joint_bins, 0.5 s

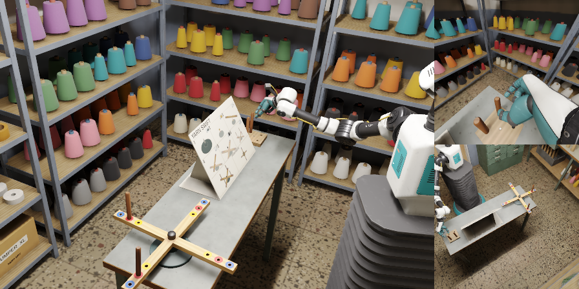R joints 26 48 78 11 -69 94, 534 -651 132, 57 1 -82, 1 -100 0, 19, tips 15 23 124, 15 70 126, 7 43 74, -10 40 66, -21 39 60. Torso joints 354. Base. Camera 619 1161 1044, 5 -85 -52, -99 -9 6

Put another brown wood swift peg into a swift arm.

144 114 107 116 137 119 44 128 127 128 128 130 128 128 128 128 127 128 128 129 128 128 128 128 128 128
